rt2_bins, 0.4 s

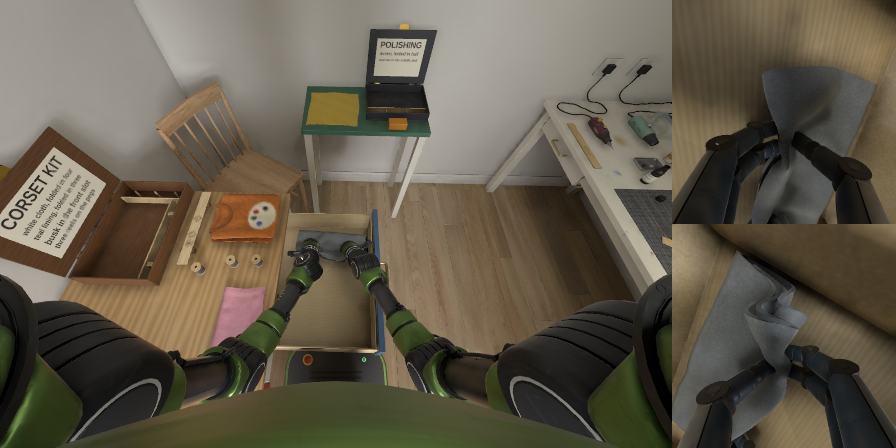R 506 -54 672, 27 0 -96, -80 -56 -22, 5, tips 0 -14 144, 12 8 146, -12 7 146. L 514 90 673, 27 0 -96, 96 5 27, 7, tips 0 15 144, 12 -11 146, -12 -9 146. Base. Head 0 60. Camera 99 0 1647, 50 0 -87, 0 -100 0

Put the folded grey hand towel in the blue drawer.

0 124 128 128 128 132 128 142 128 114 130 128 143 129 128 143 129 124 128 128 128 132 128 141 128 143 130 128 114 129 128 114 129 128 128 128 128 128
